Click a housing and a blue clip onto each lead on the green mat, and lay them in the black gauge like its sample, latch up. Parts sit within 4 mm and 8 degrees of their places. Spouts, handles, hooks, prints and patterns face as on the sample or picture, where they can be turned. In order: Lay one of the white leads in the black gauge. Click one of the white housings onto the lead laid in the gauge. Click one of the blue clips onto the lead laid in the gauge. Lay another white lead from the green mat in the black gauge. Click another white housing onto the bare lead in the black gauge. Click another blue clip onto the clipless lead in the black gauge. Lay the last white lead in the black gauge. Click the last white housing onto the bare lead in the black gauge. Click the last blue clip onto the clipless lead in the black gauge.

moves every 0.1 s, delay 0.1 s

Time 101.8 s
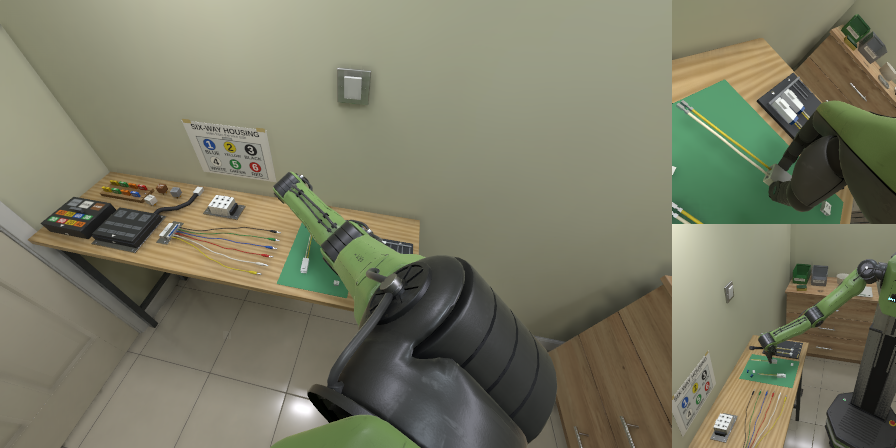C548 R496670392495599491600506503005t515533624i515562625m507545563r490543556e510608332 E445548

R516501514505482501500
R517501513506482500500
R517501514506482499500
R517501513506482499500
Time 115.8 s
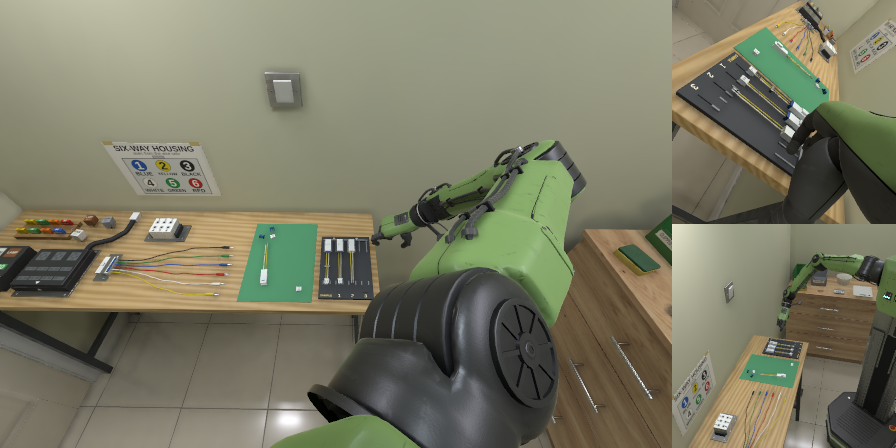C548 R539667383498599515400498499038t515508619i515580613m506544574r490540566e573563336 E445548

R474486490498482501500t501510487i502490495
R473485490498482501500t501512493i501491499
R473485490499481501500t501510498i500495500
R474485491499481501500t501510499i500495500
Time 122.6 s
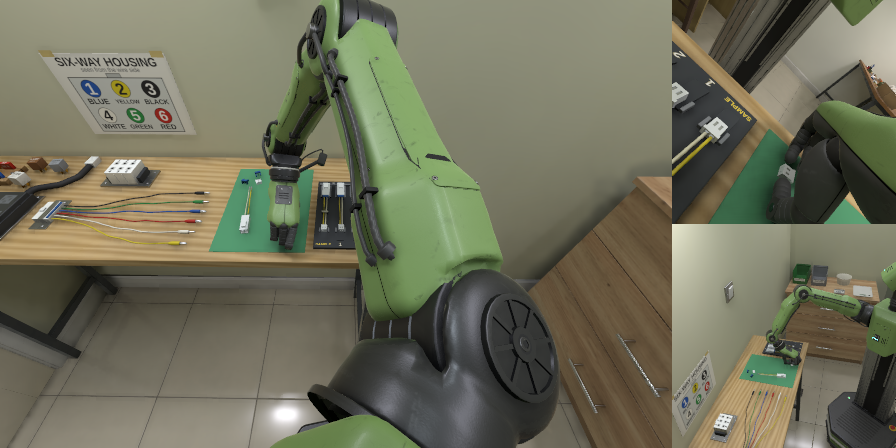C548 R473626355486599491507492401009t517530606i518565607m506543575r490540566e505526350 E445548

Rt500504500
Rt500503500i500495500
Ri500495500
Rt500502500i500495500
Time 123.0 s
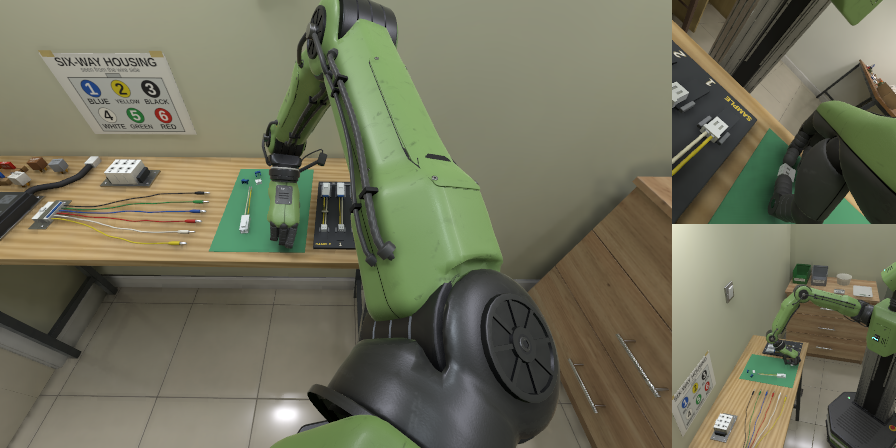C548 R473626355486599491507492401003t517533606i518559608m506543575r490540566e505526350 E445548

Rt500499500i500499499m500500499r500500499
Rt501502498i501497497m500500497r500500497
Rt501505497i501495496
Rm500500497r500500497
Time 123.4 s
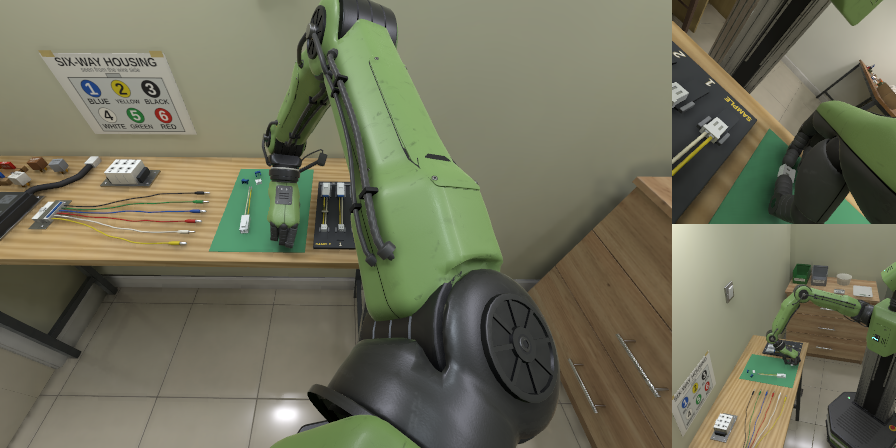C548 R473626354486599491507492401002t518534605i518558607m506543572r490540564e505526350 E445548

Rt501506498i501493498m500500497r500500497
Rm500500497r500500497
Rm500500497r500500497
Rm500500497r500501497
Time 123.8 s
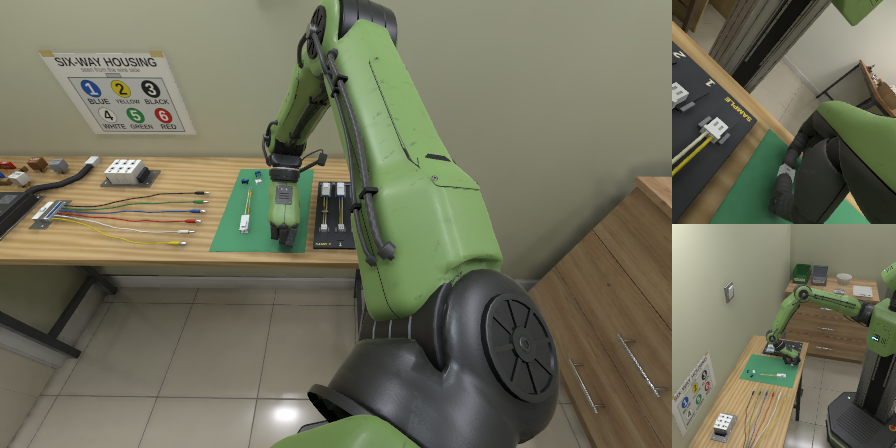C548 R473626354486599491507492401002t518534606i518558608m506544568r490540560e505526350 E445548

R500499500
R500495500m500500497r500501497e500494500
R500488500e500488500
R500482499e500482500
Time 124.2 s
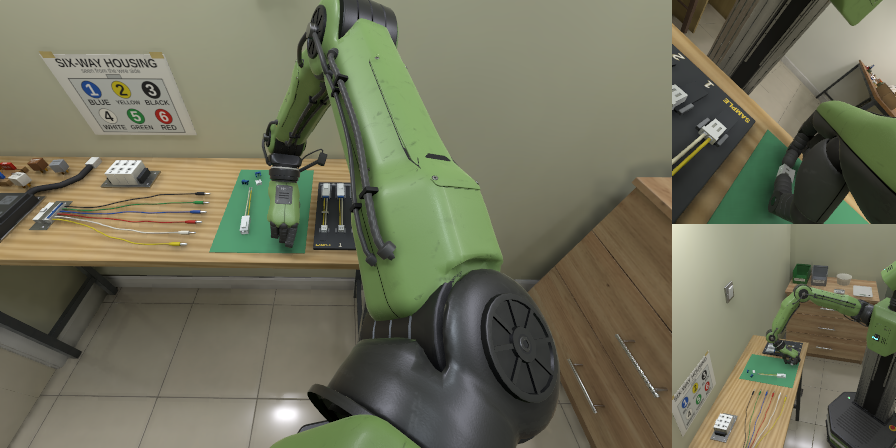C548 R473626354486599491507492401002t518534606i518558608m506544565r490542557e505526350 E445548

R501478499t500504498i501496498m500501498r500501499e500479500
R501474500t500502499i501498499e501477500
R501472500m500501500r500501501e501476500
R500474500i500497498m500500502r500500502e501476500
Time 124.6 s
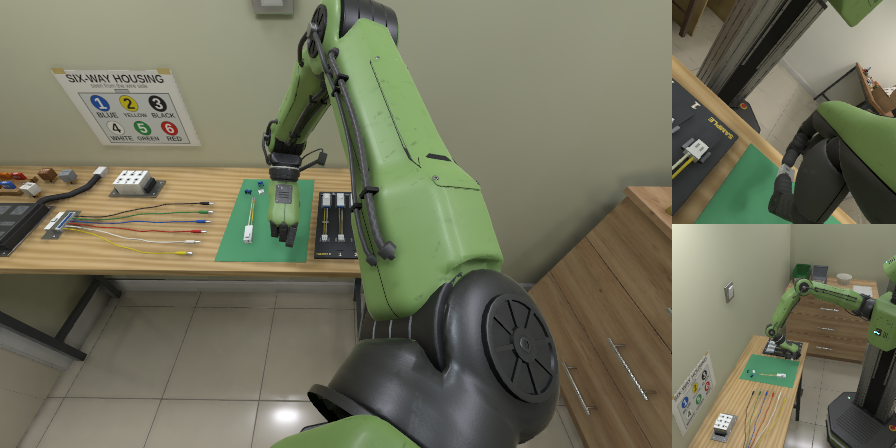C548 R473625354486599491507492401002t518534606i519558608m506545563r490543556e506525350 E445548

R501475499e500477500
R501477499e500478500
R501477499e500478500
R501476500e500477500
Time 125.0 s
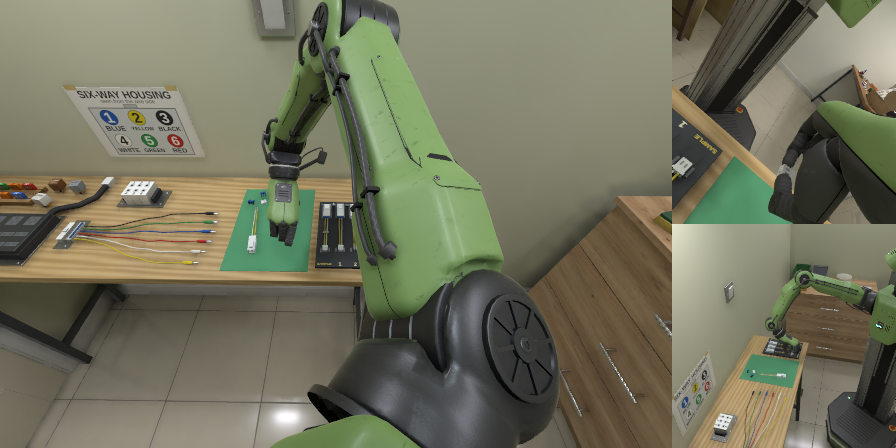C548 R473625354486599491507491401002t518534606i518558608m506544565r490543558e506525350 E445548

R501476500e500477500
R501477499e500478500
R501478499e500478500
R501477500e500478500
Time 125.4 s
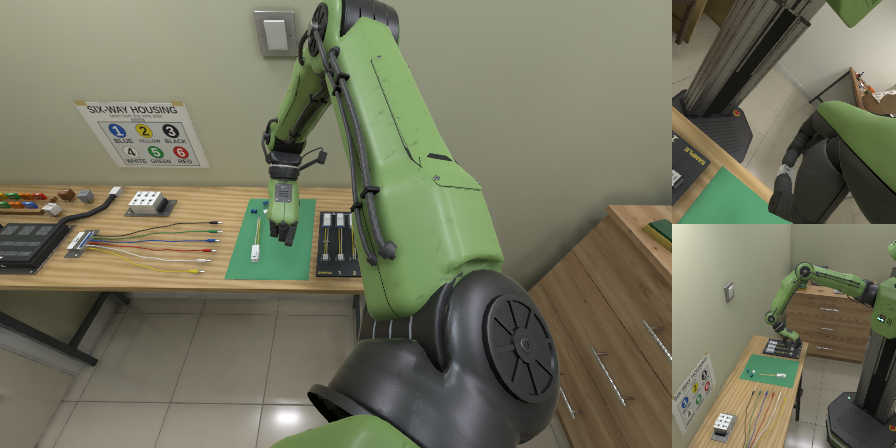C548 R473625354486599491507492401002t518534606i518558608m506544565r490543558e506525350 E445548

R501476500e500477500
R501476499e500477500
R501476499e500477500
R501476500e500477500
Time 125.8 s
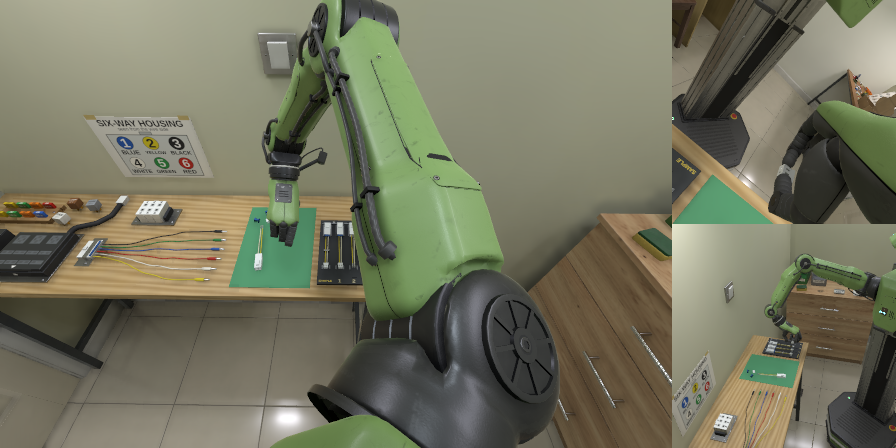C548 R473625354486599491507491401002t518534606i518558608m506544565r490543558e506525350 E445548

R501477500e500478500
R501480499e499479500
R500484499e498482500
R500490500e499488500
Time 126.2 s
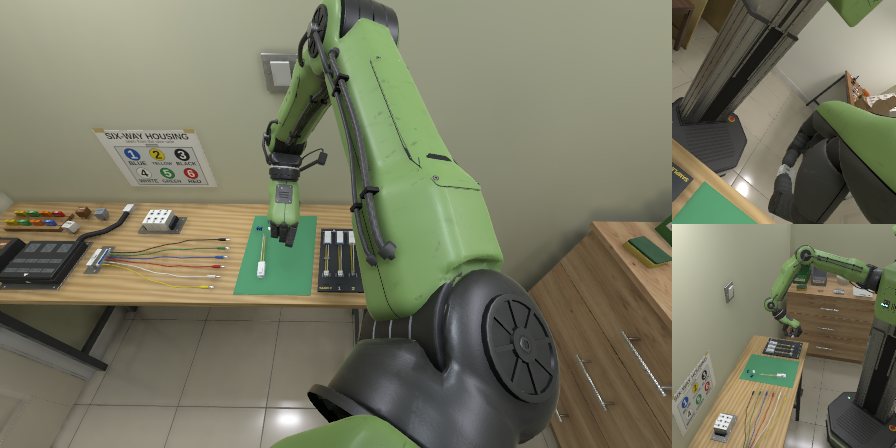C548 R473626354486599491507492401002t518534606i518558608m506544565r490543558e505526350 E445548

R500495500
hold
hold
hold
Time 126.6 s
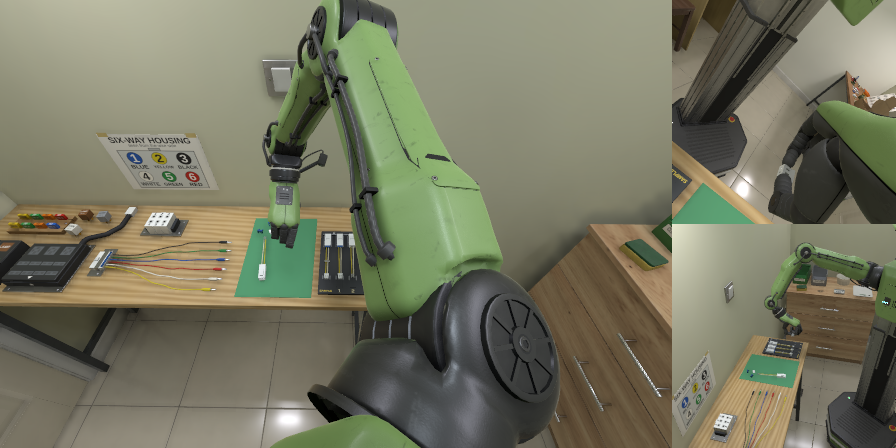C548 R473626354486599491507492401002t518534606i518558608m506544565r490543558e505526350 E445548

hold
R503503500500504500500
R507508500500508500500
R512512501500512500500
R514515502500515500500
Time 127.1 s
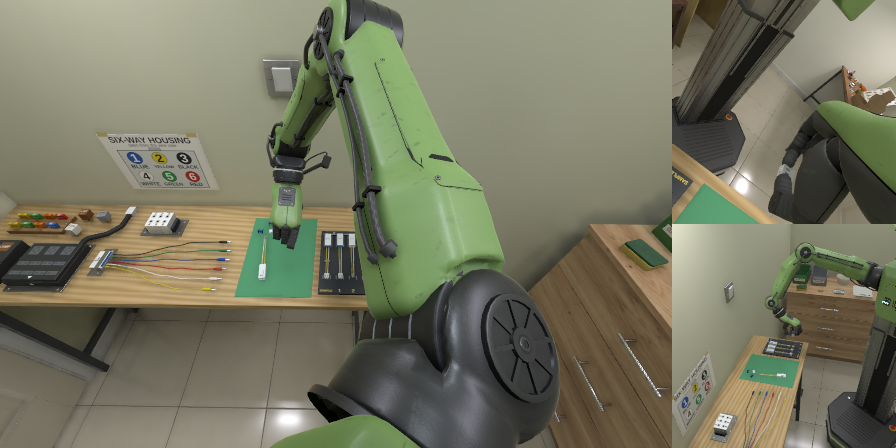C548 R476629355486599492500492400002t518534606i518558608m506544565r490543558e511527351 E445548

R515517501500517500500
R516519500500519500500
R516519500500519500500
R516520501500519500500
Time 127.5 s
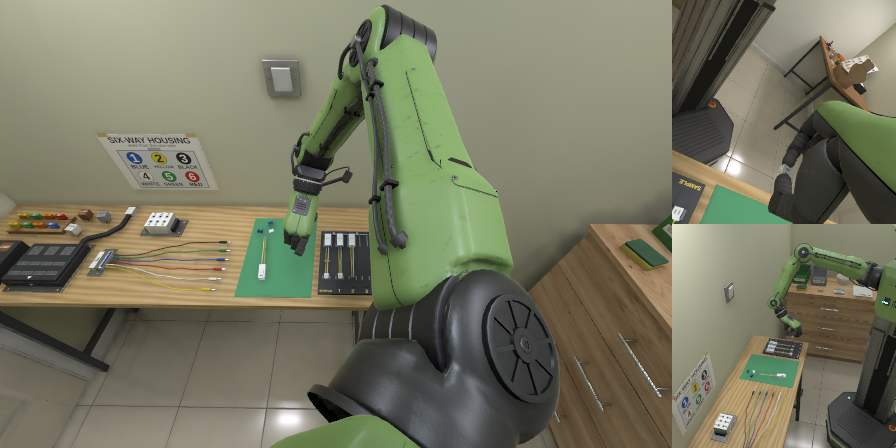C548 R482636355484599496474492404002t518534606i518558608m506544565r490543558e524533353 E445548

R516520501500519500500
R515519500500520500500
R515519500500519500500
R515519500500519500500
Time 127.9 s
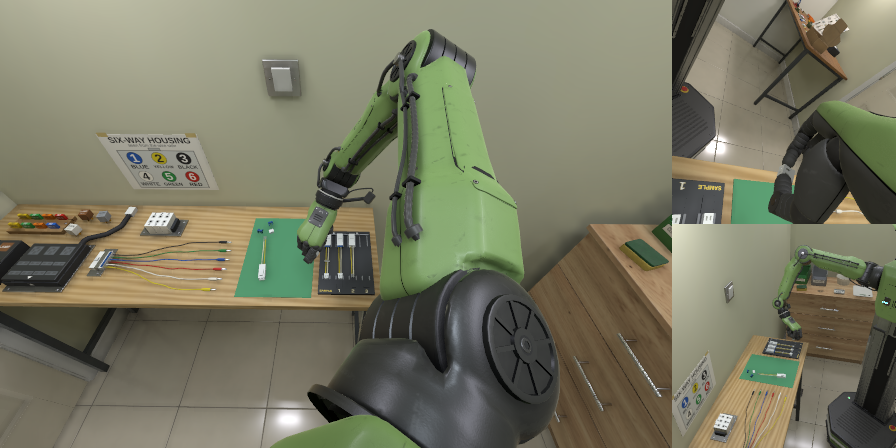C548 R489645355484599501447492415002t518534606i518558608m506544565r490543558e538539352 E445548

R515519501500519500500
R515518501500519500500
R515518501500519500500
R514518500500519500500
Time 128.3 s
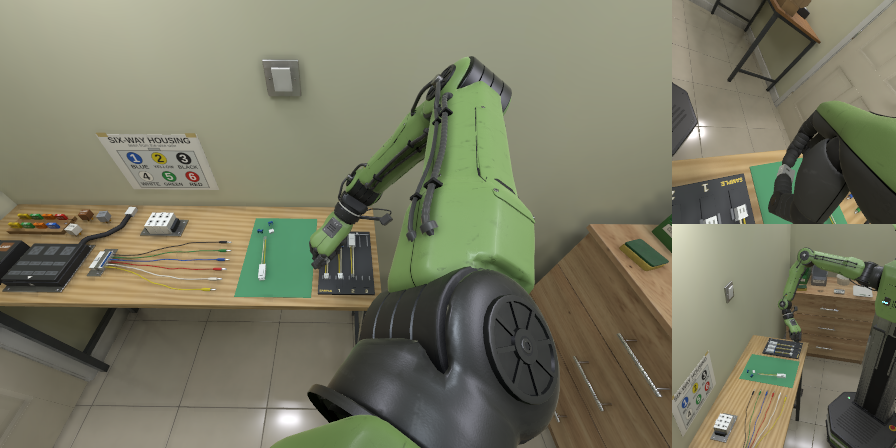C548 R496653356485599505426492433002t518534606i518558608m506544565r490543558e551547349 E445548

R514518500500520500500
R515518501500520499500
R515518500500519499500
R515518500501519500500
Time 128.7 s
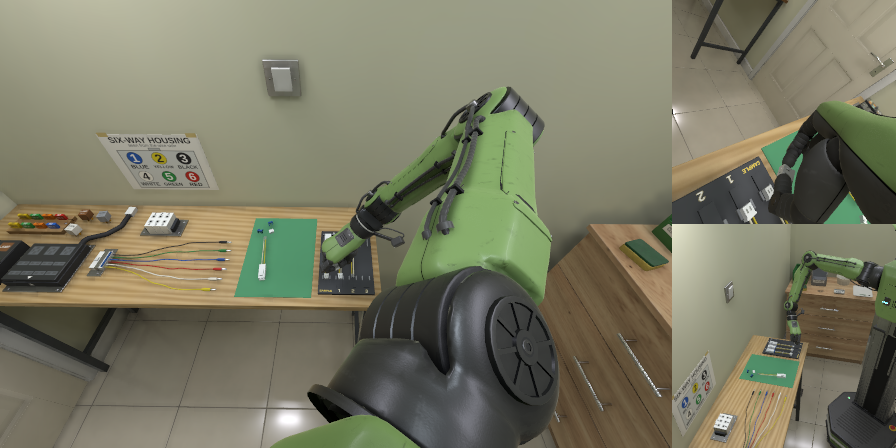C548 R502660357487599509410492458002t518534606i518558608m506544565r490543558e563555344 E445548

R515517500501519500500
R515517500500519499500
R513515500500517499500
R511513499500515500500
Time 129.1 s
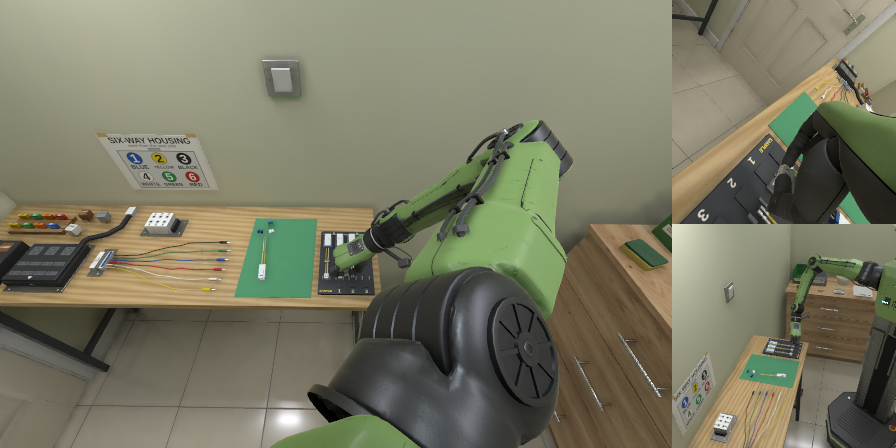C548 R509668357491599512401493484002t518534606i518558608m506544565r490543558e573563337 E445548

R508510499500512500500
R506508499500508500500
R503505500500504499500
hold
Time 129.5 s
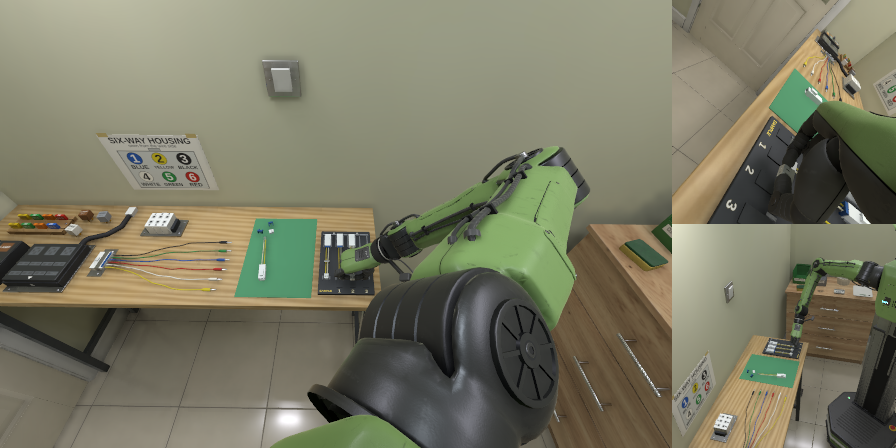C548 R512672356493599513400493500002t518534606i518558608m506544565r490543558e577567332 E445548

R499500500500500500500
hold
hold
R500504500e500504500
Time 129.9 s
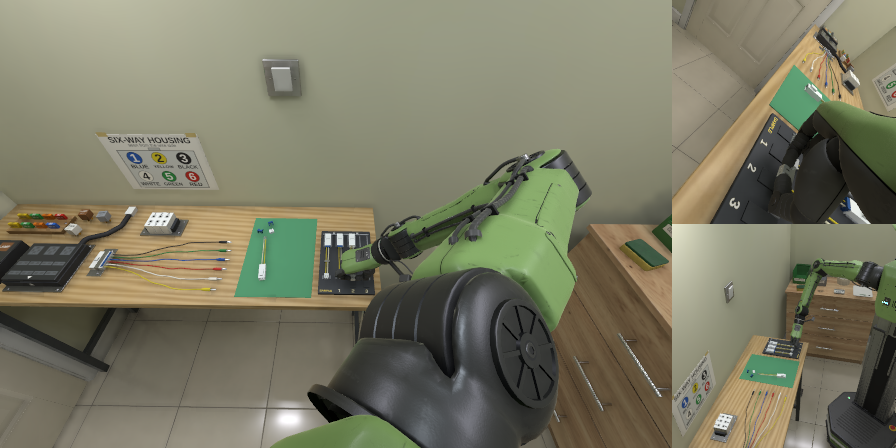C548 R512672356494599514400493500002t518534606i518558608m506544565r490543558e577567332 E445548

R500511500e500511500
R500514500e500514500
R500511500e500511500
hold
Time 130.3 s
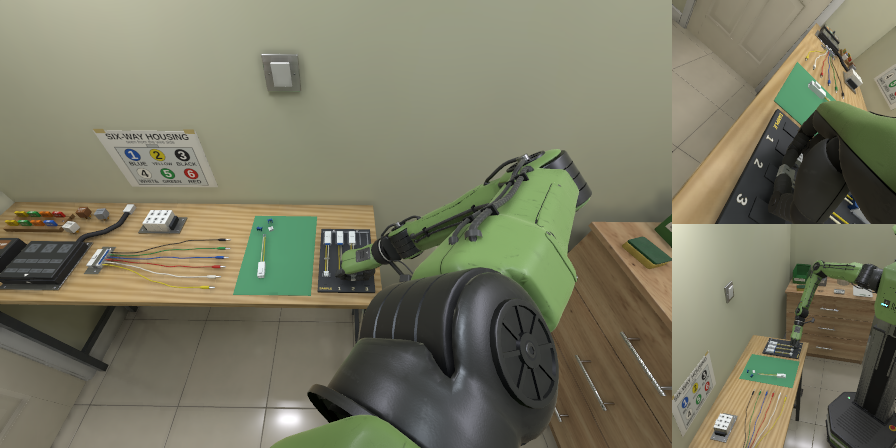C548 R512672356494599514400493500002t518534606i518558608m506544565r490543558e577567332 E445548

hold
Rt499503498
hold
hold
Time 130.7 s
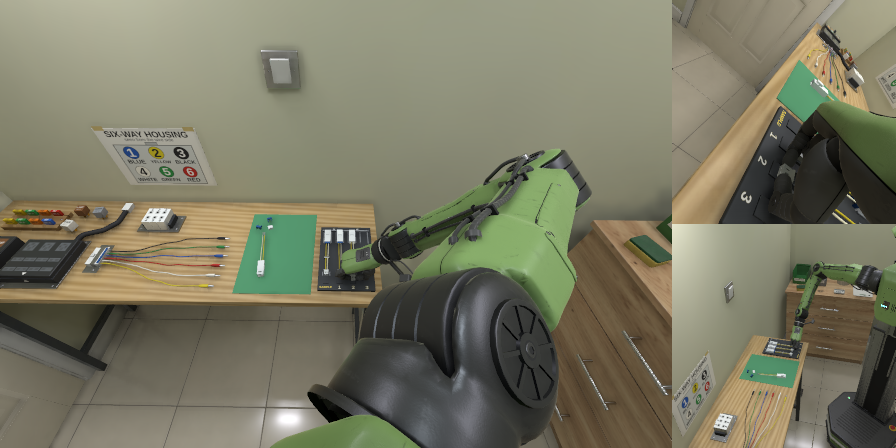C548 R512672356494599514400493500002t517534606i518558608m506544565r490543558e577567332 E445548

R500500502
R500500503501501500500
R500500504
R500500503501501501500
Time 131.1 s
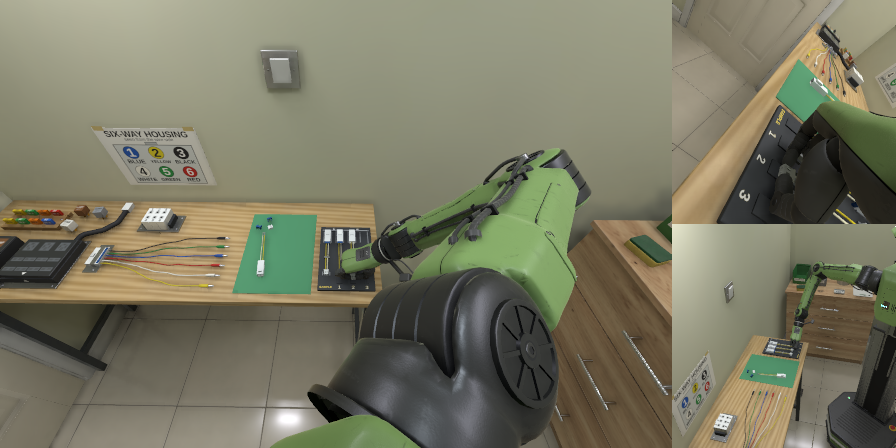C548 R512672357494599514400493501002t517534606i518558608m506544565r490543558e577567332 E445548

R500500502t500502499
hold
Rt500503498i501496498m500500499r500500499
Rt499504498i501495498
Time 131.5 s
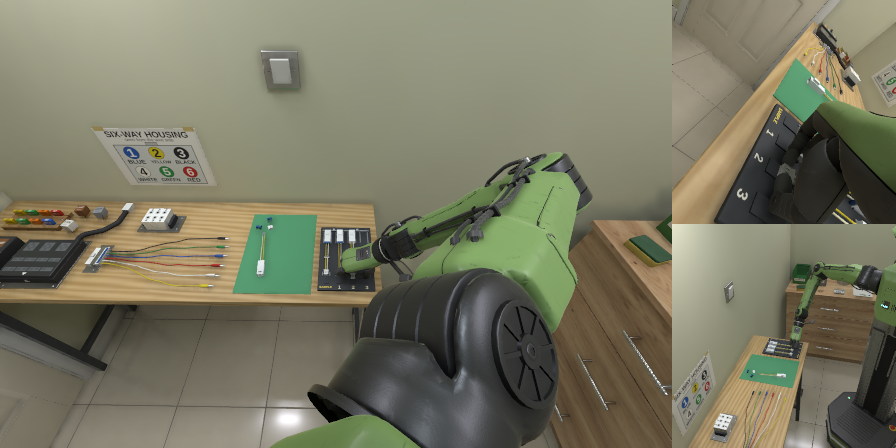C548 R512672358493599515400493502002t518534606i518558608m506544565r490543558e577568332 E445548

Ri501496498
Rt500501500i500499500
Rt500499500i500501500m500500501r500500501
Rt500497500i500502500
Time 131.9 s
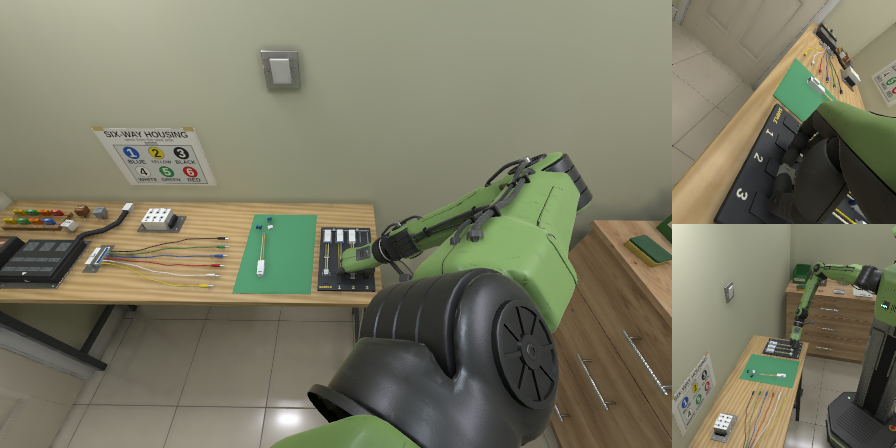C548 R512672358493599515400492502002t518534606i519559608m506544564r490542557e577568332 E445548

Rt500496501i500503500
Rt499497501i499503500
Rt499498500
hold
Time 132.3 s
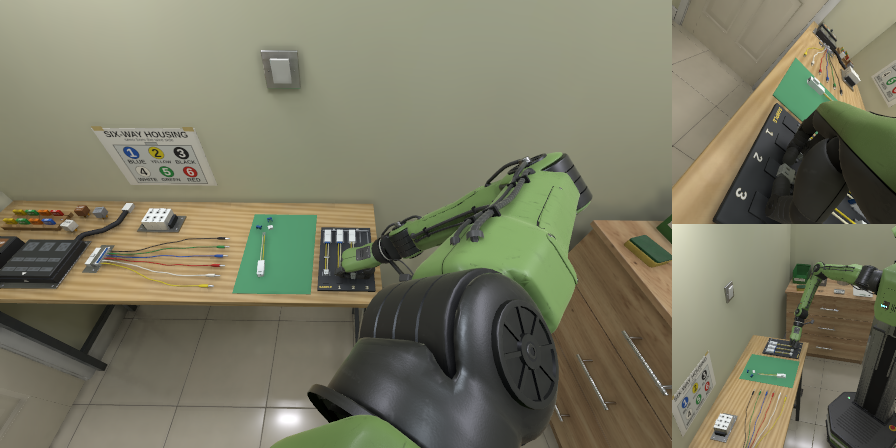C548 R512672358493599515400493501008t518530606i518562608m506544565r490543558e577568332 E445548

hold
hold
R500499496497499499500i499502500
R500498491494499498500
R499498491492502499500t500501500i500501500m500500502r500499502
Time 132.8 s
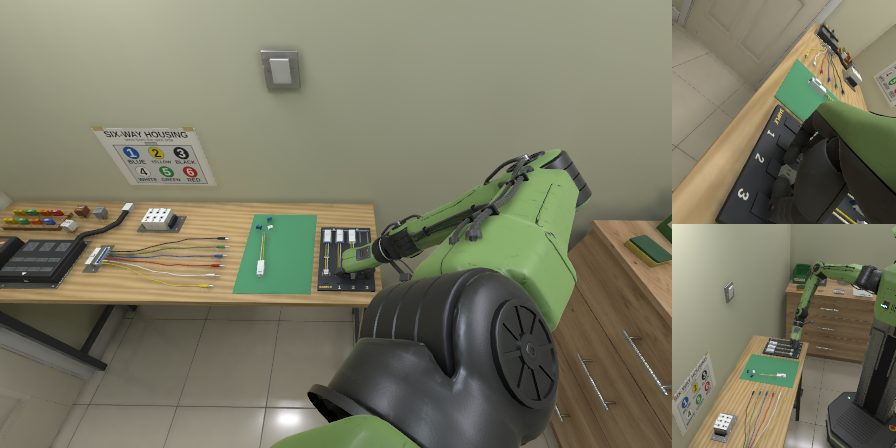C548 R512672356494599511400494501009t518530606i518563608m506544565r490543558e576566333 E445548

R499498493492506500500m500499505r500499505
R500499496495505500500m500500506r500499505
Rm500500506r500499505
Rm500500504
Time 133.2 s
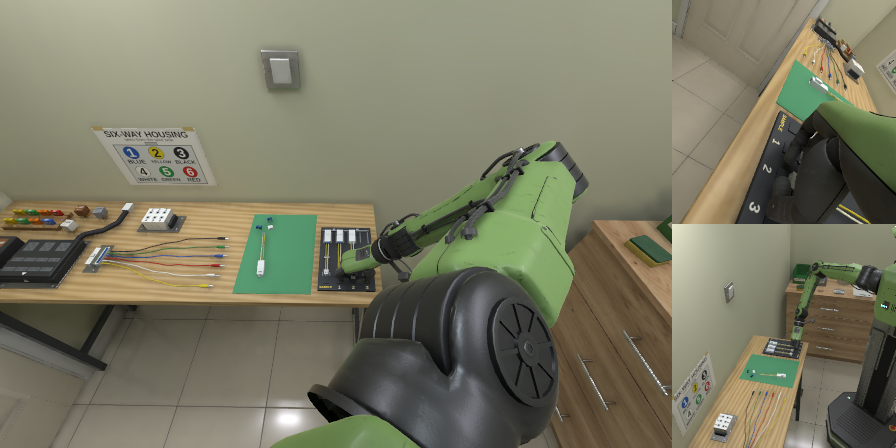C548 R512671354495600504400494507008t518531606i518564608m506544572r490541564e575565334 E445548

Rt500500501r500499502
Rt500504501i501496500m500500501r500500501
Ri501495500r500500501
Rt499504500i500495500
Rt500502500i500495500
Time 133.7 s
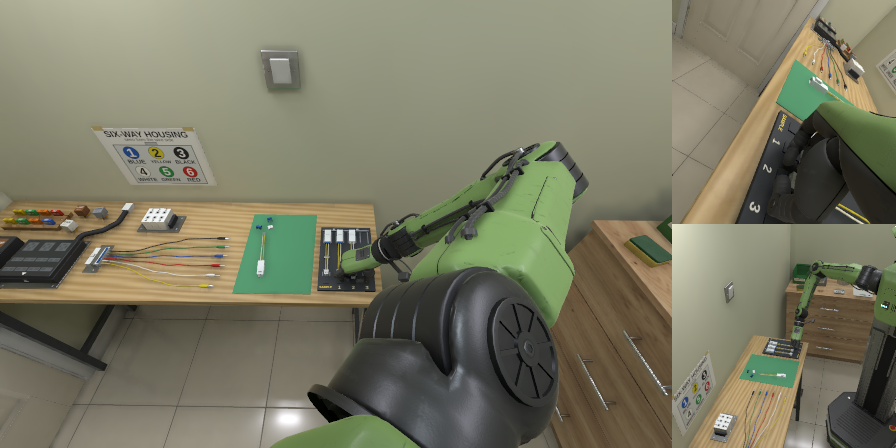C548 R512671354495600504400494507002t518534607i519560608m506544574r490540566e575565334 E445548

Rt500502500i500495500
Ri501495500
Rt500502500i501495500
Rt500503500
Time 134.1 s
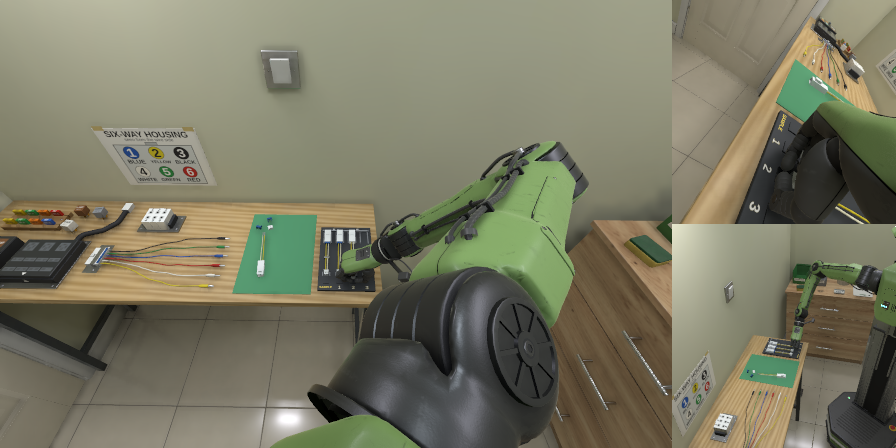C548 R512671354495600504400494507000t518536607i519554608m506544574r490540566e575565334 E445548

Rt500503500
Rt500504500
Rt500502499
Rt500503498i500496498r500500499
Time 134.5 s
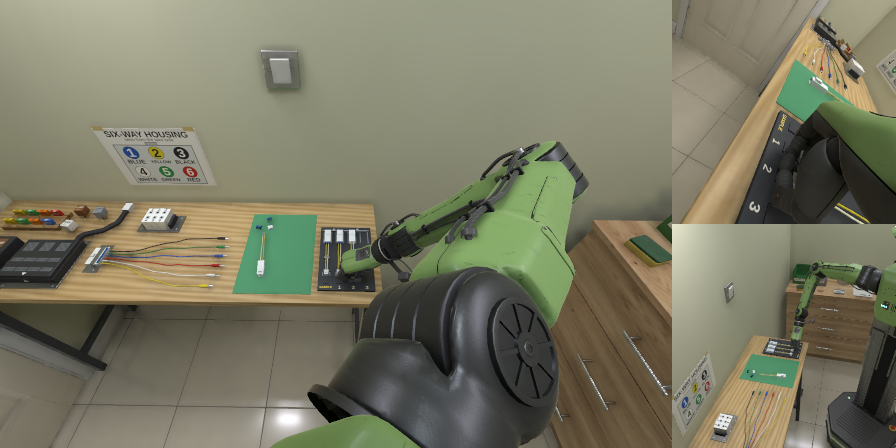C548 R512671354495600504400494507000t517540607i519552608m506544574r490540566e575565334 E445548

Ri500497498m500500498r500500497
Rm500500497
R500501502502501501500m500500497r500500497
R500502505504503502500m500500497r500501498
R500502506504503502500m500500497r500501498
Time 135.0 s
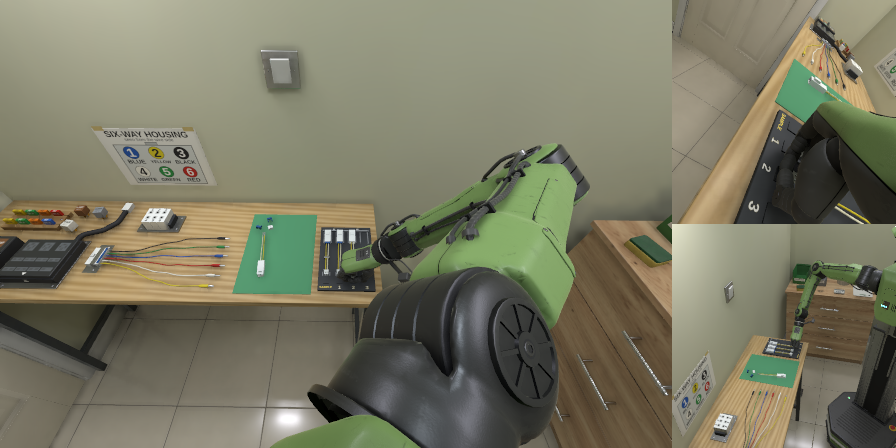C548 R512672355493600507401493508000t517540606i519551608m507544570r490541562e577567332 E445548

R500501506
R500501506501501501500
R499500505501501501500t501505497i501495497
R500500504502501501500t502513492i503488492
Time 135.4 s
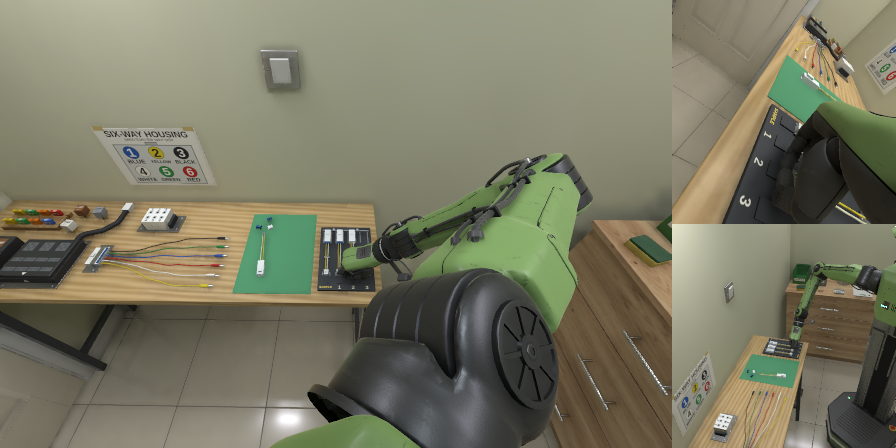C548 R512672358492599509401491510000t518540606i519551607m507544568r490541561e578569331 E445548

R501501504502501501500t503517489i504484489m500500498r500500498
R501501504t502515491i503487491m500500497
R501501505501501500500t502517489i503485489m500500497r500501497
R501502505499503501500t503519487i504484487m500500497r500501497
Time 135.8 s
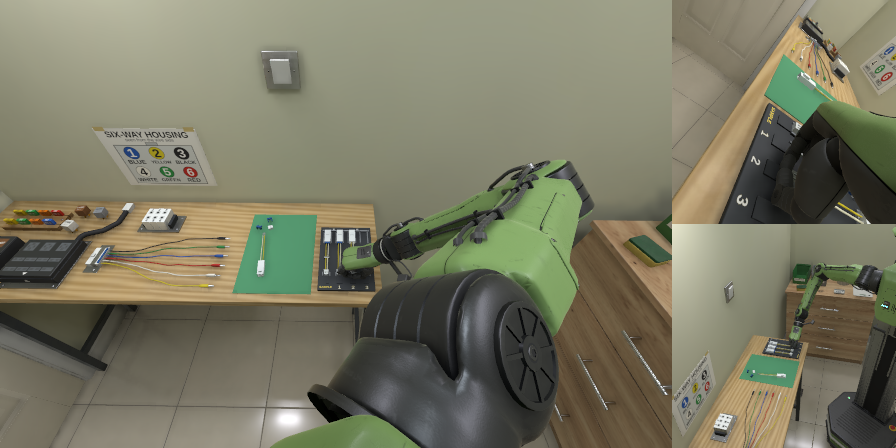C547 R512672359491599511401489511000t518540606i520550607m507544565r490542559e578570331 E445548

R501502505497505501500i504483487m500501498
R502501504496506501500t503520487m500501498r500501498
R502502504496505501500
hold
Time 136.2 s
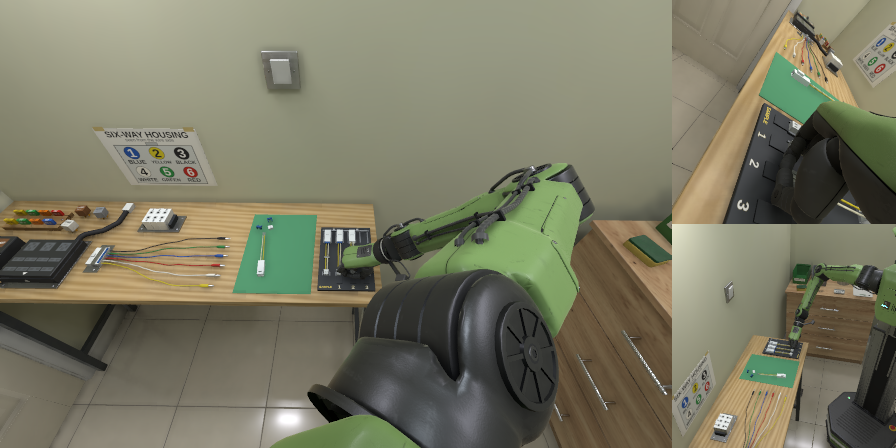C547 R512672359489599507402488518000t518540606i520550607m507545563r490543556e579571330 E445548

R502501504499502500500
hold
hold
hold
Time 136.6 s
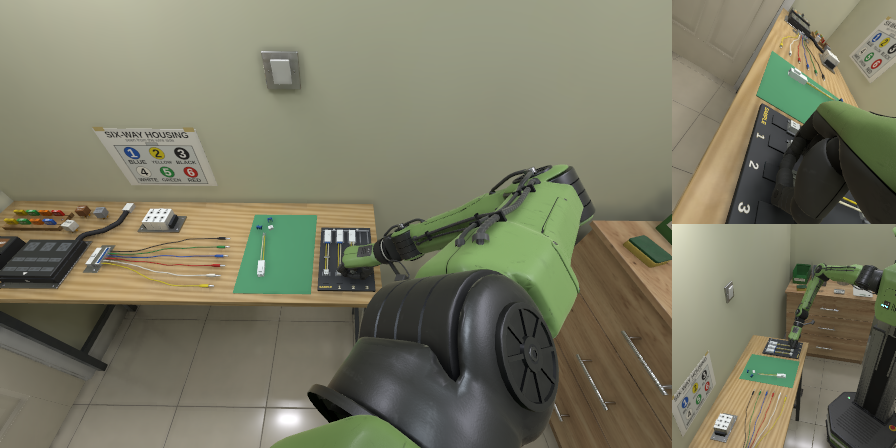C547 R512673359489599507403488520000t518540606i520550607m507545563r490543556e579571329 E445548

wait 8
R502500501498499499500
R501499498496498498500
R500498496496497498500t503520486
R500498495497498499500
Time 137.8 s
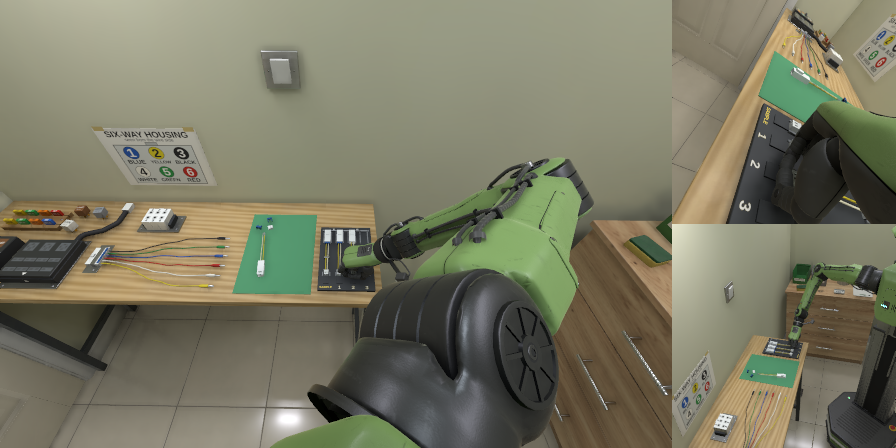C548 R512672357491600503402491518000t518541606i519550607m507545563r490543556e577568331 E445548

Rt502516489i503486489
hold
Rt502518488i503484488
Rt503520486i504483486
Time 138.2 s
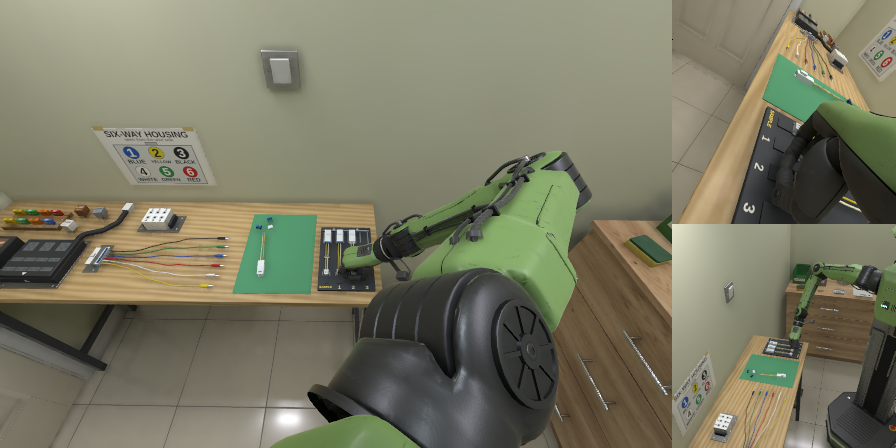C548 R512672356491600501402491518000t518541606i520550607m507545563r490543556e577568332 E445548

R500499500
R500494499t503519486e500494500
R500486499t502517487i503485488m500501499r500501499e500486501
R500478499t502513491i503489492m500501497r500501498e499479502
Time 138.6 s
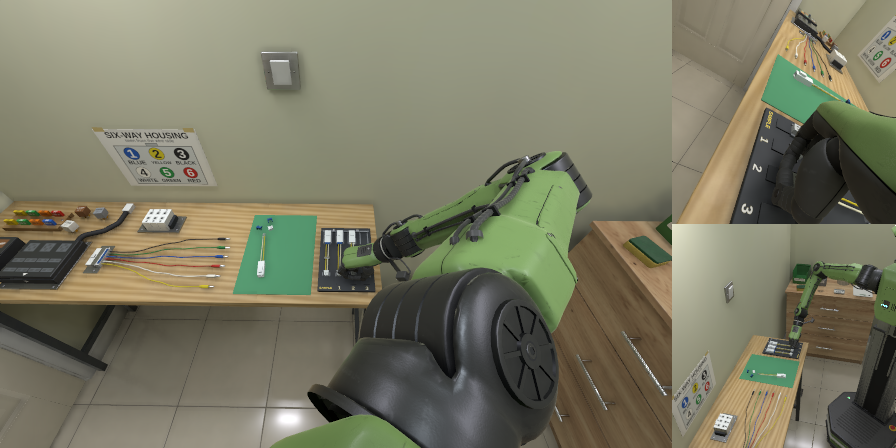C548 R512672356491600501402491518000t518541606i520550607m507545562r490544555e577568332 E445548

R500475500t501508494i502493495e499476502
R500477499t500503497i501498498m500501498r499501498e500477500
R501483499500500500500t500500499i501501500m499500500r499500500e500483499
Rt500500499m500499504r500499502
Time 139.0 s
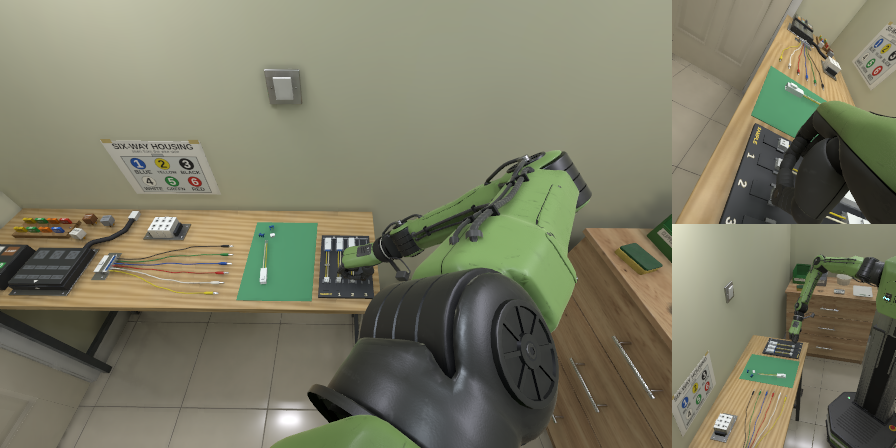C548 R512672356491600501402491517000t518540606i520551607m507546560r489544554e577568332 E445548

R500499500t500500499m500498505r500498504
Rm500498505r500498505
Rm500499504
Rt501508495i500493495m500500503r500500503
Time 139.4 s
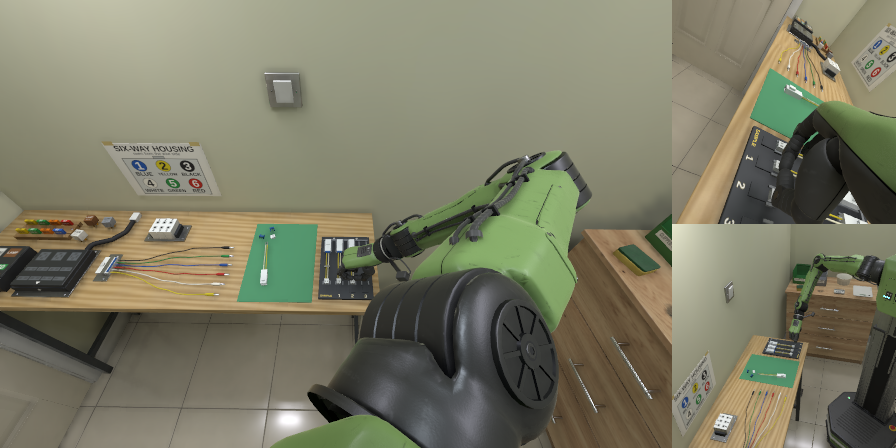C548 R512672356491600501402491517000t518539605i520552607m506544565r489542558e577567332 E445548

Rt501509494i501492494r500500501
Rt501505500i500496502m500500501
Rt501492513i497515516m500500502r501499501
Rt499468521i494542520r501499503
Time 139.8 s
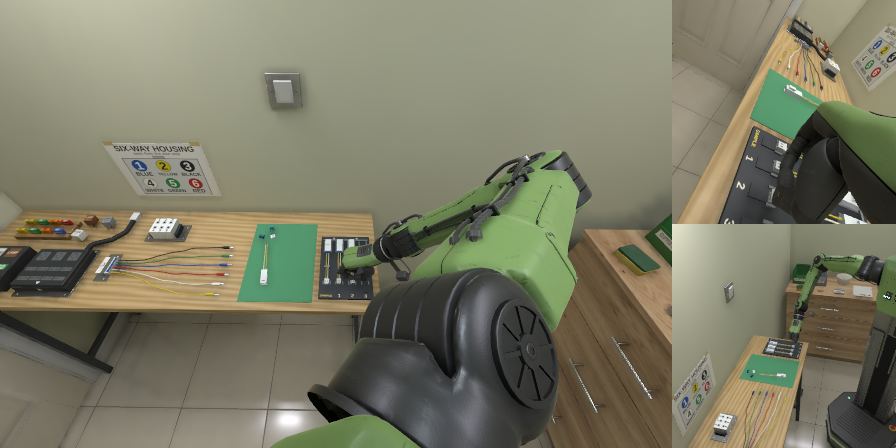C548 R512672356491600501402491517000t518539609i518553614m507544568r490541560e577567332 E445548

Rt498454516i496548511m500500502r500499505
Rt499461505i500538498m500500505r500499505
Rt499478497r500500503
Rt499490497i501507498
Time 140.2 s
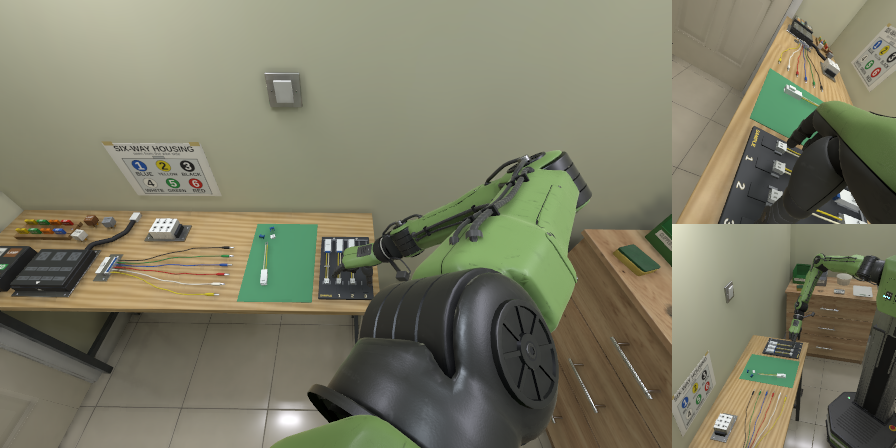C548 R512672356491600501402491517067t516492624i515605624m507544573r490540566e577567332 E445548

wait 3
Ri500499500
hold
hold
B500500503
B500500513
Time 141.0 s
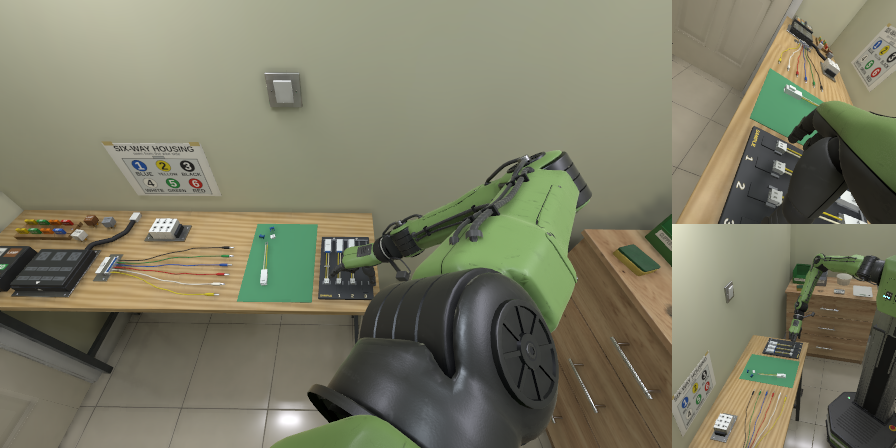C548 R512672356491600501402491517072t515487623i515606623m507544574r490540566e577567332 E445548

B500500528
R499499500 B500500543
R498499500 B500500555
B500500565
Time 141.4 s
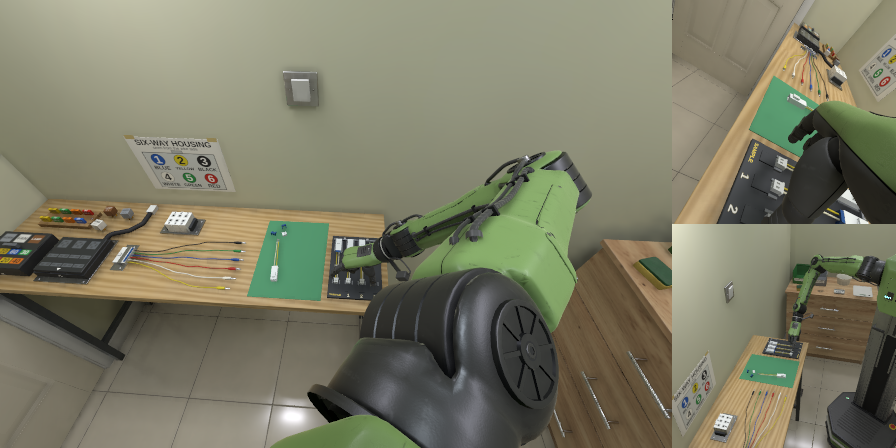C548 R512672356491600501402491517072t515487623i515606623m507544574r490540566e574567333 E445548

B500500571
B500500573
B500500572
B500500568
